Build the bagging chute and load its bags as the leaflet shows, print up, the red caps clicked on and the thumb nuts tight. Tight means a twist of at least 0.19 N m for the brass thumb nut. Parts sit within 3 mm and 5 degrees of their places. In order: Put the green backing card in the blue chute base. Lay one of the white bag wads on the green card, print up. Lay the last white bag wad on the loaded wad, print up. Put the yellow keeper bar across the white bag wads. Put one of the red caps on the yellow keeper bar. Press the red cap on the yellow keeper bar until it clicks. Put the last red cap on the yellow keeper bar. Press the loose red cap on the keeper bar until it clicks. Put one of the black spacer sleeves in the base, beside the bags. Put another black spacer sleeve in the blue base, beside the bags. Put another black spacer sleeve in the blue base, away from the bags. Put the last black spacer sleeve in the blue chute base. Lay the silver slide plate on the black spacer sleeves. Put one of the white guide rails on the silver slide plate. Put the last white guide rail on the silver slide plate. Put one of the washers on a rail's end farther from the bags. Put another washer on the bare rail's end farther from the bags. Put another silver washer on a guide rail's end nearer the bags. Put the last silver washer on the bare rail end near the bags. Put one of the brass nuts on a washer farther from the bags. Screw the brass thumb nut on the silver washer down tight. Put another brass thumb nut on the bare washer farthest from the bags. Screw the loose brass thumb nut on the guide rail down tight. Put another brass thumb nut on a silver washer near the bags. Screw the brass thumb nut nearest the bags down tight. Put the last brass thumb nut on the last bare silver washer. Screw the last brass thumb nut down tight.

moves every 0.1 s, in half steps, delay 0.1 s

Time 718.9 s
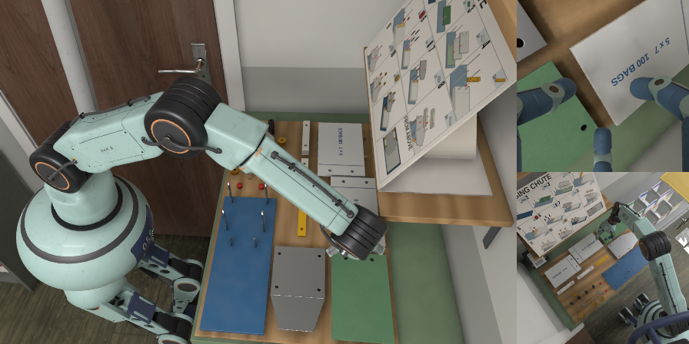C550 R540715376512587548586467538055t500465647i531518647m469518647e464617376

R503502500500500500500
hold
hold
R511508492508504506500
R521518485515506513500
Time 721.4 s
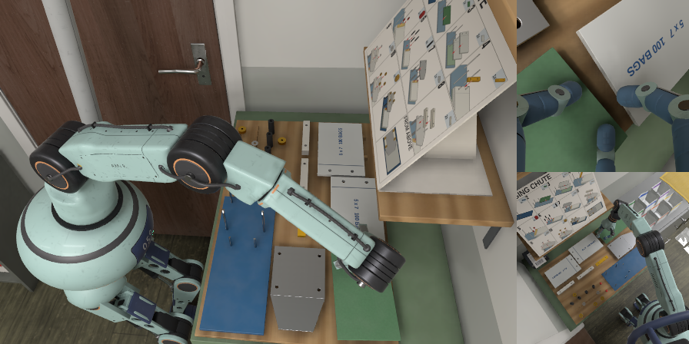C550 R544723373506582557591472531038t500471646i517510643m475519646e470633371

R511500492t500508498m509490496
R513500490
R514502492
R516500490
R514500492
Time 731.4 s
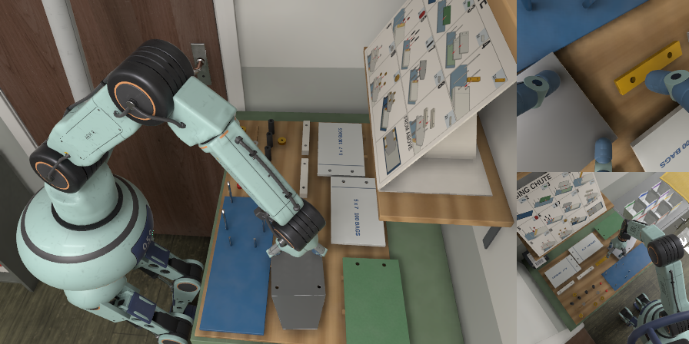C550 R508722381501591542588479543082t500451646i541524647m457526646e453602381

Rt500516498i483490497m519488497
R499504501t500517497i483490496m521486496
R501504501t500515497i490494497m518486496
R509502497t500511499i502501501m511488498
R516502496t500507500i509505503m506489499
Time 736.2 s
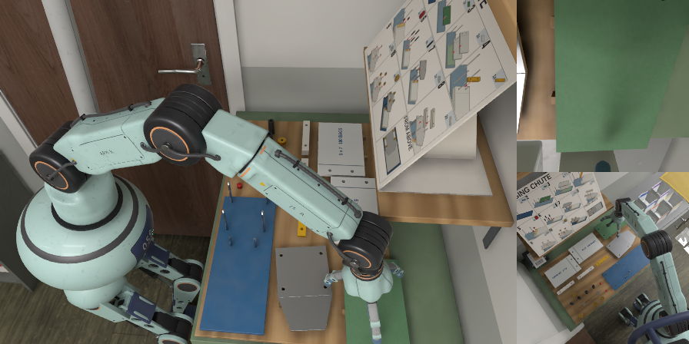C550 R546720340513599501584489447142t500413644i575543644m425543644e467624373

R507518493497506506500t500500501i501500500m499500500
Ri504502498
R500500500i507504497m493504497
R500500500500500500500t500499499
hold
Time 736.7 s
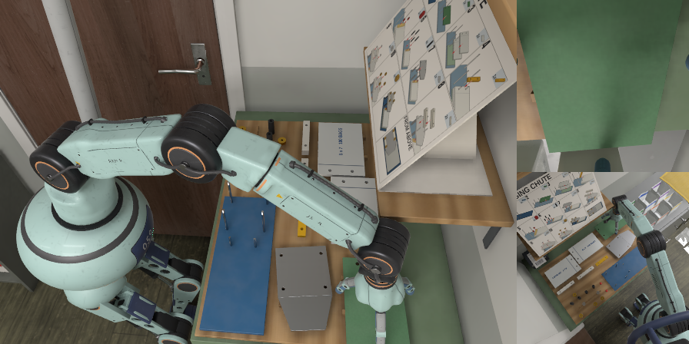C550 R548723338509600499581492442142t500414645i574542645m426542645e469628372

hold
R500502500
R500506500500500503500
R503510500500500508500
R503512500501500510500
R503512500500500508500
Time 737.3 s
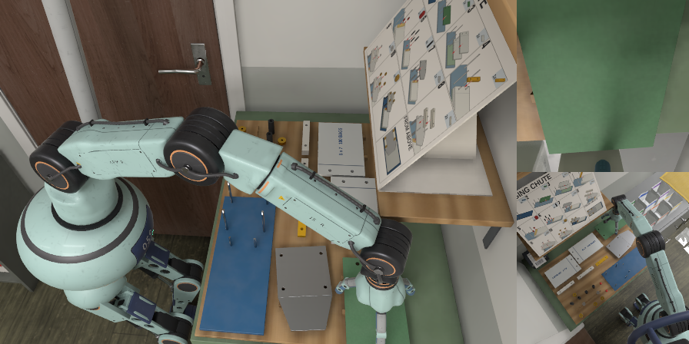C550 R548724338505600499582495442142t500415645i574543645m426542645e470632372

R500510500500500506500
R500510503
R501514501500500503500
R501514501
R501512501
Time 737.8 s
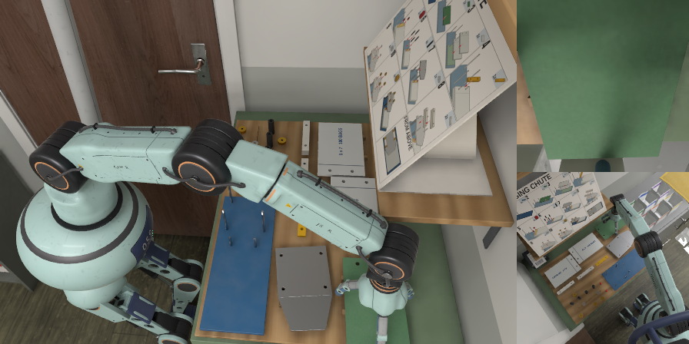C550 R548727338501600499582499442142t500415645i574543645m426542645e472637371

hold
hold
Rt500502501i499500501m502499501
Rt500509502i496498502m505497502
Ri495497502
Rt500504501i495497501m504498501
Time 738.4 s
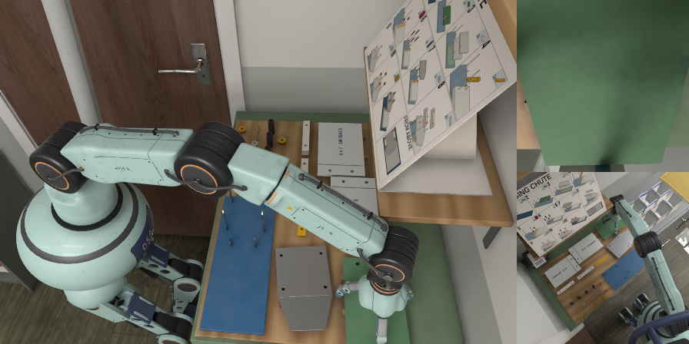C550 R548728338501600499582499442142t500420646i572542646m429541646e472637371

Rt500501501i497498501m504498501
Rt500505502i493495503m509495503
Rt500507503
Rm507496503
Ri493496503
hold
Ri493495504
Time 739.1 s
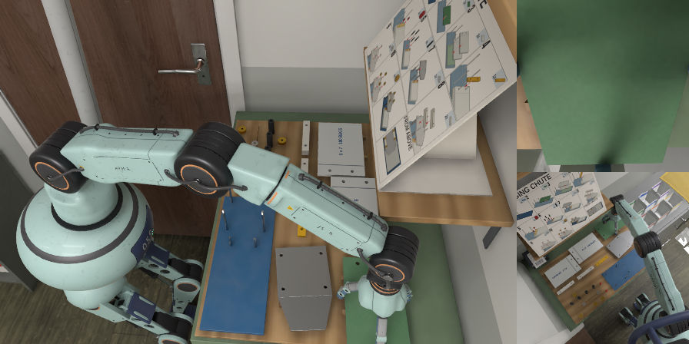C550 R548728338501600499582499442142t500421647i571542646m431540647e472637371

hold
R503498503
R501492501500500497500
R501482501499500493500
R500472500497500486500
R499474501499500487500
R497488500500500494500
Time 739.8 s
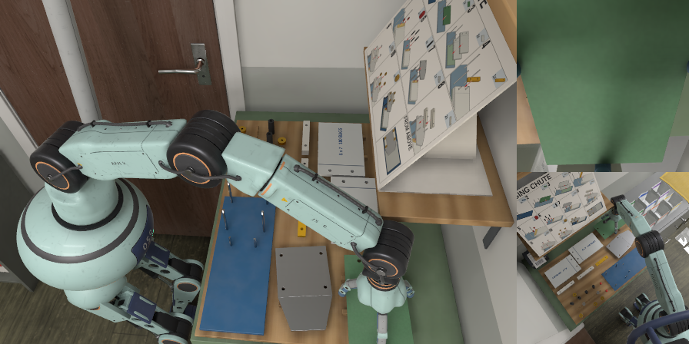C550 R548724338509600498581492443142t500421647i571541647m431540647e469629372

hold
Ri493494503
hold
R490490501499500499500
R477474505499500496500
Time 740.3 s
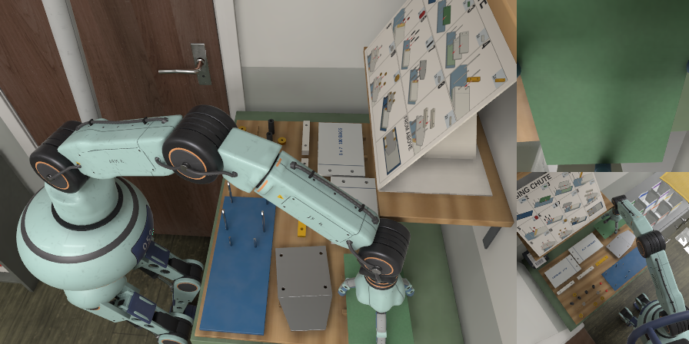C550 R547723338510600498581491443142t500421647i571541647m431540647e468627373

R450466510500500497500
R419470515501500501500
R401480519503502506500
R395490522501502507500
R395494522
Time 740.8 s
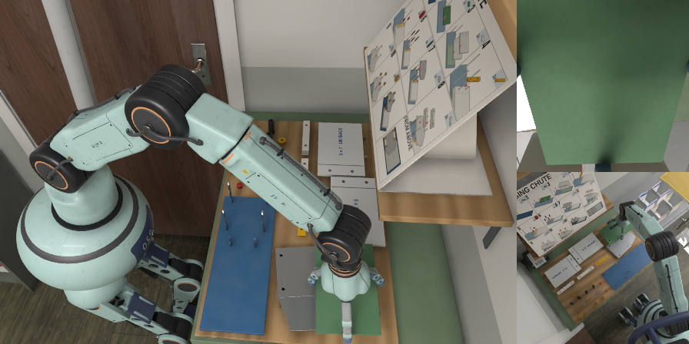C550 R526717343509600498581492442142t500421647i571541647m431540647e456606377

R395496522501500504500t501506502i493494503m505495503
R392496522501500507500
R395496522
R395496522503502506500
R394496520501502507500
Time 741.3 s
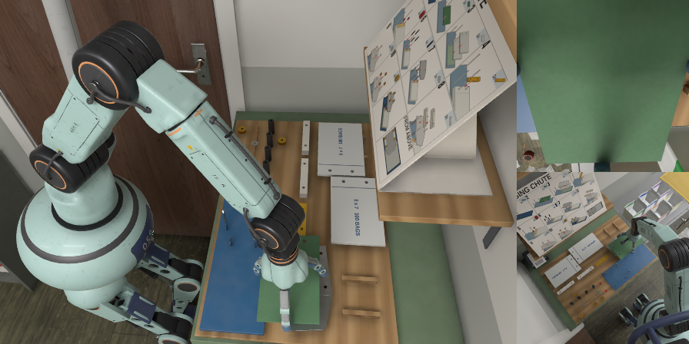C550 R497715349506600499581495441142t500420647i571541647m431539648e441591381

R395496522t501506502i494494503m506497502
R398498522501500504500
R421508516501500504500
R452522508
R480522503t501507502i493494503m504497501
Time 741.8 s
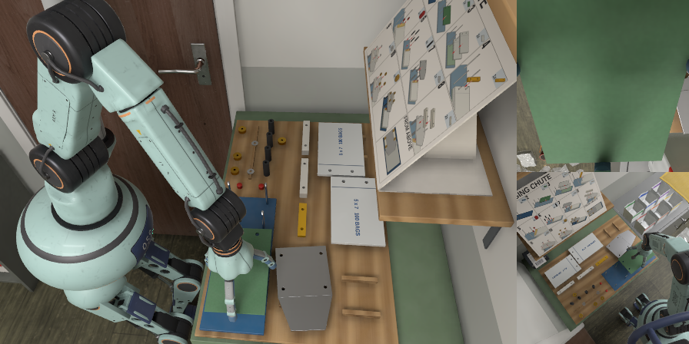C550 R473717354503600500581497441142t500420647i572540647m431539648e431584385

R494512500500500503500
R500502500
hold
hold
R500504500
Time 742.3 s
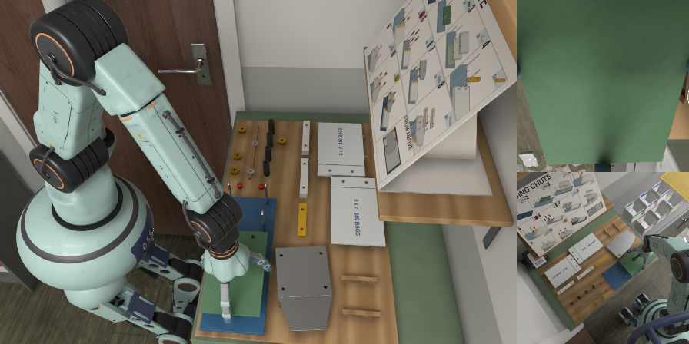C550 R473718354502600500581498441142t500420647i572540647m431539647e431584384

R500508500500502500500
R500510500t501506502m504496502
R501512499
R501512499
R500510500
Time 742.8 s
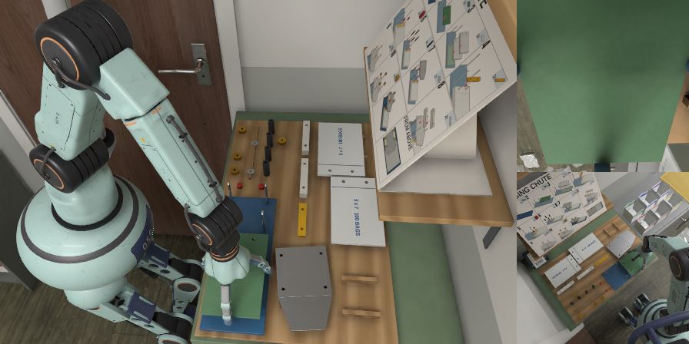C550 R473721354502600500580498441142t500420647i571540647m431539647e433586383

R500510500
R500512500t501507502i493494503
R500512500t501507502
R500512500t501507502m504497502
R500510500t501506502
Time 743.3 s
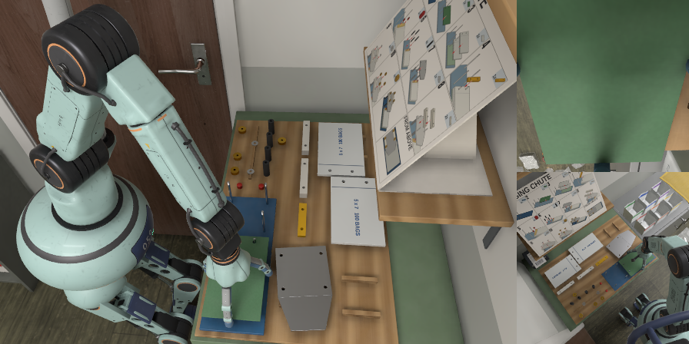C550 R473724354502600500580498441142t500420647i571540647m431539647e435587382

R500510500t501506502
R500512500t501506502
R500512500t501507502
R500510500t501507502m504497501
R500512500
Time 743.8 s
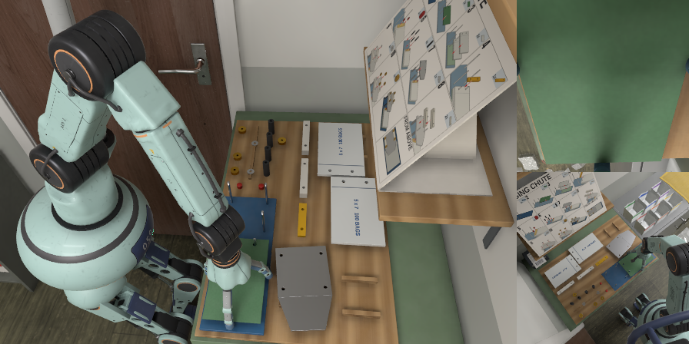C550 R473727354502600500580498441142t500419647i571540647m430539647e437589381

R500500500
hold
hold
hold
hold
hold
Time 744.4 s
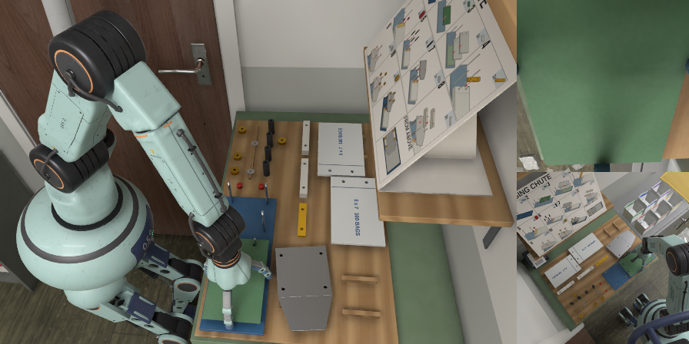C550 R473727354502600500580499441142t500419647i571540647m431539647e437589381

Rt501505502i495495502m503498501
Rt500502501i498498501m501499501
Rt500499500i501501499m499501500
Rt500497499i503502498m497502499
Rt500496499i503502498m497502499
Rt500497499
Ri501500500m498501499
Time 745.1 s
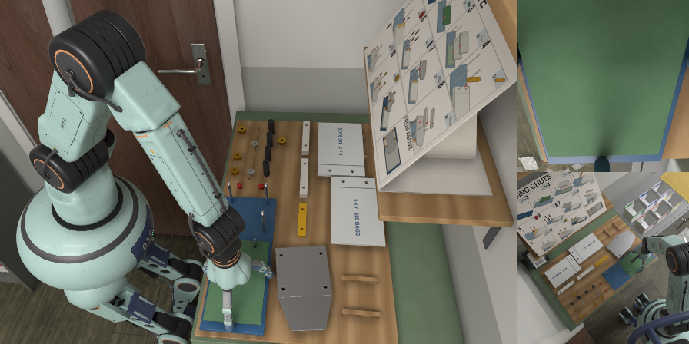C550 R473727354502600500580498441142t500415645i575542645m427541646e437589381

hold
hold
Ri499500500m499501499
hold
hold
Rm500501500
R500498500
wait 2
R500498500
R500492500
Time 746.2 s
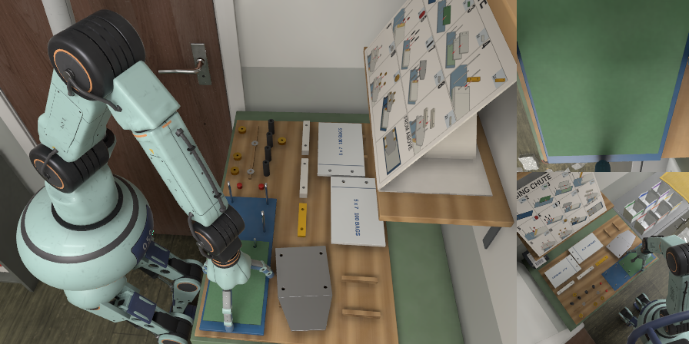C550 R473727354502600500580498441142t500414645i574542645m426543645e437589381

R500486500
R499482501
R500480500
R500484500
R500490500
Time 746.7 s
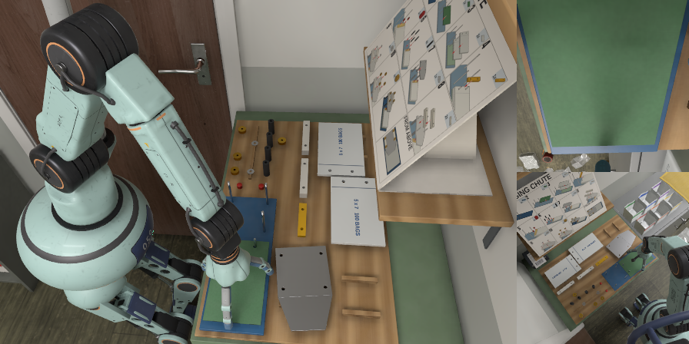C550 R473722354502600500580498441142t500414645i574542645m426543645e434586383

hold
hold
hold
R500474500t500497498i503502498m498502498
R501446501
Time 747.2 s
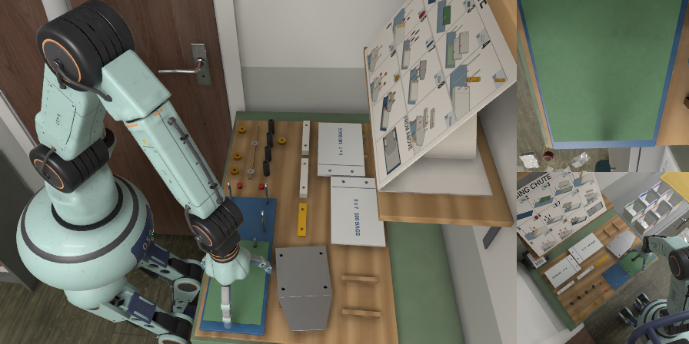C550 R473719354502600500580498441142t500414645i574542645m426543645e432585384

R510416507
R524398516501502499500
R555416536501506499500m499500500
R587450554501510496500
R607488566500512494500
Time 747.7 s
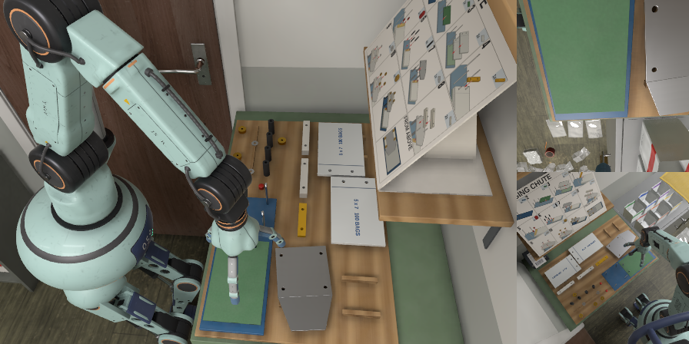C550 R484698361504600499578497437142t500411643i577544643m423544643e424579392

R613514572500512494500
R611526573501510493500
R611530573503510492500
R610530572501512493500
R613530572501512493500
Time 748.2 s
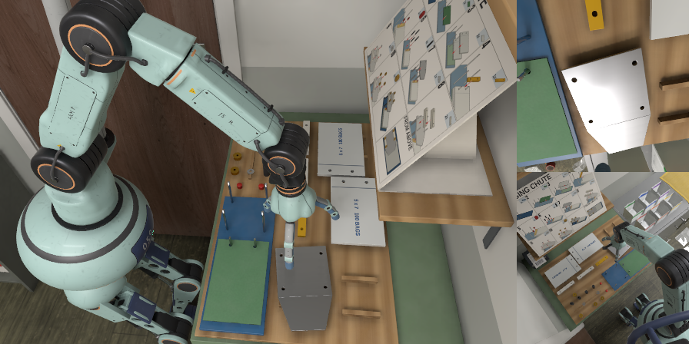C550 R515704380509600498570493429142t500411643i577544643m423544643e442589395

R614530573501512490500
R611534570501510490500
R597550562501510493500
R576564549501508493500
R546564530501504496500
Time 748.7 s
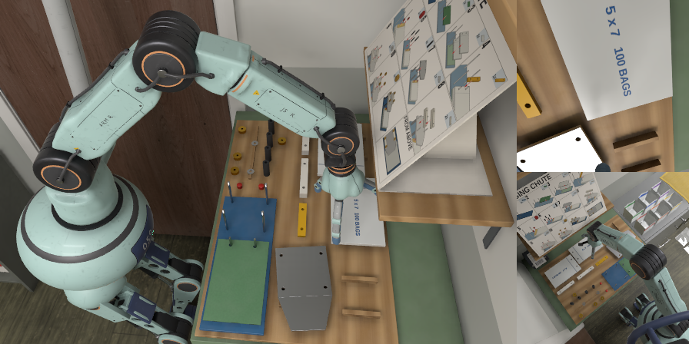C550 R542715397514599498562489423142t500411643i577544643m423544643e460605401

R518552513
R504532501
hold
hold
hold
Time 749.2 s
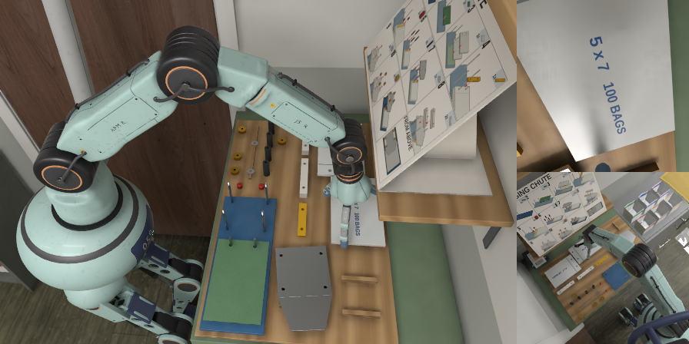C550 R545722399515599498562489422142t500411643i577544643m423544643e464610402

R500504500
R500508500500500503500
R500510500
R501512499500500503500
R500512500
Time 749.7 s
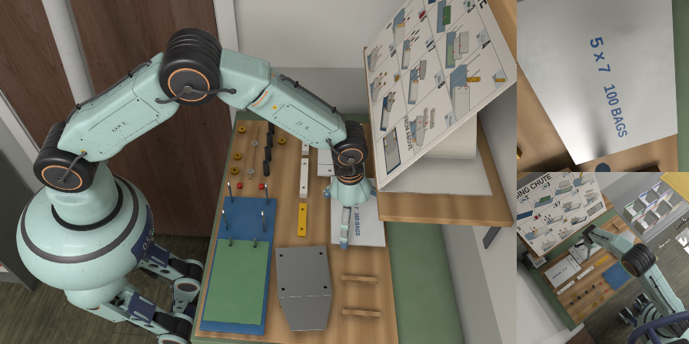C550 R545724399513599498562490422142t500411643i577544643m423544643e466612402

R500512500500500503500
R500512500
R500512500
R500510500501500501500
R500510500500500503500
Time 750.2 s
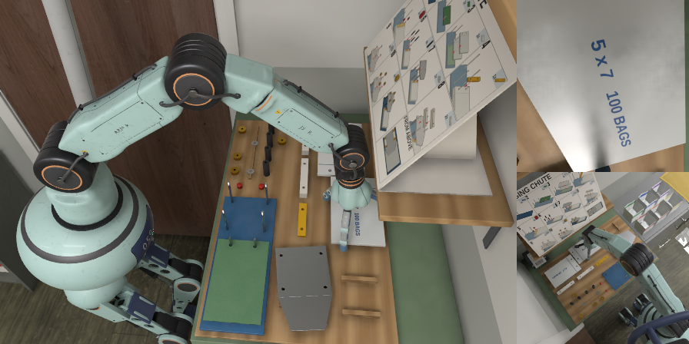C550 R545727399512599499562492422142t500411643i577544643m423544643e467614402

R500512500
R500510500
hold
R500500500t500501500
hold
hold
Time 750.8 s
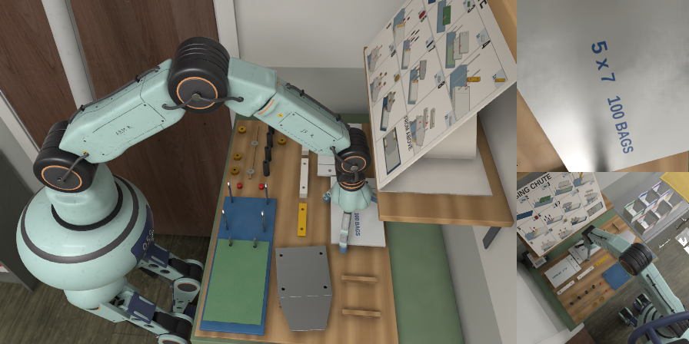C550 R545729399511599498562492422142t500411643i577544643m423544643e468615402

hold
Rt500501501
hold
R497500500499496501500t500502501i497499501m504498502
R493498501499490504500t500506502i492496503m509495504
R489498503500484506500t500506502i492496504m509495504
R487498501500482506500i494496503m507496503
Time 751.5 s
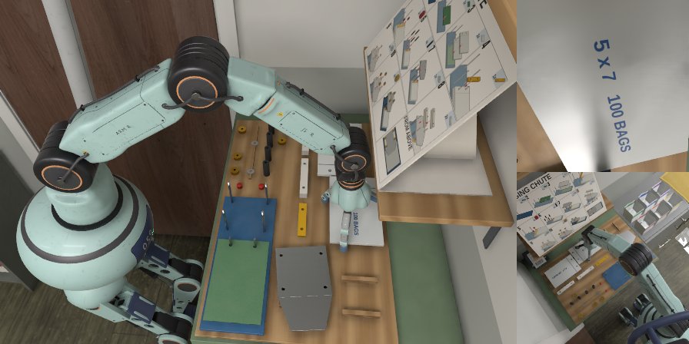C550 R543728399508600499568494427142t500416645i572542645m430541646e468615402

R486498500499482507500t500499500i503501500m496502499
R486498500499482507500
R487498501500482506500t500498500i504501499m495503498
R487496501500484506500
R490498501500488506500
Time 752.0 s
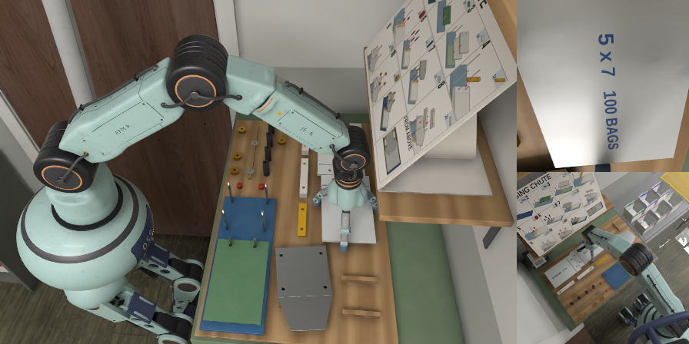C550 R539728399503600499579497439142t500415645i575544644m426542645e467614402

Ri500499500
hold
Ri499499501
hold
Rt500507502i494497503m505497502
Ri492496502
